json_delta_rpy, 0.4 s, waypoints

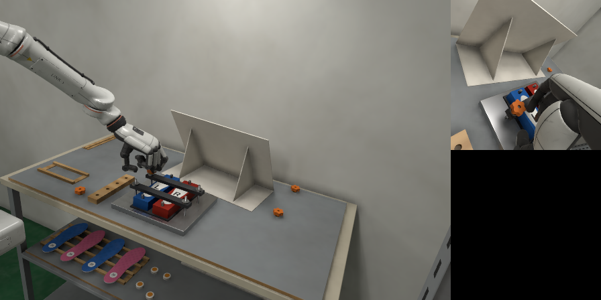R 543 -246 101, 2 -3 -100, 52 -85 4, 24, tips 23 34 154, 24 98 156, 9 61 105, -14 57 94, -30 55 85. Base. Camera -339 -911 683, 85 36 -39, 43 -90 11

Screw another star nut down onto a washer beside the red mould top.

{"arm": {"position": {"x": 1.2, "y": 142.8, "z": 22.5}, "rotation": {"roll": -0.2, "pitch": 0.2, "yaw": 7.9}, "thumb": {"thumb_x": 0.1, "thumb_y": -0.2, "thumb_z": 0.0}, "index": {"index_x": 0.0, "index_y": 0.2, "index_z": 0.0}, "middle": {"middle_x": 0.0, "middle_y": 0.0, "middle_z": -0.8}, "ring": {"ring_x": -0.1, "ring_y": 0.1, "ring_z": -0.7}, "little": {"little_x": 0.4, "little_y": -0.1, "little_z": 0.1}}, "base": {"forward": 0.0, "left": -0.1, "turn_left": 0.0}}
